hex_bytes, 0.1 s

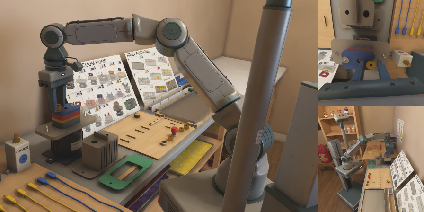R -303 364 895, 1 100 0, -36 0 -93, 32. Base. Camera 563, 3 35 93, 100 -9 0

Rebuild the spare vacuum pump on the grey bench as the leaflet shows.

7FC8028068048017F2FFF800800800
